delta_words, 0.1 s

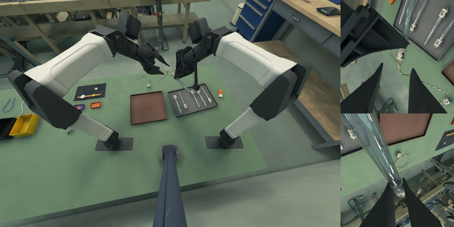R 35 416 433, -60 75 27, -77 -46 -44, 17. L -26 361 429, 66 66 35, -58 75 -33, 42. Camera 627, 0 88 48, 100 0 0

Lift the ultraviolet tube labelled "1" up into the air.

R left 3 up 5 near 2 tipnear 1 ccw 1 tipleft 1 close 10 L right 4 down 7 tipaway 0
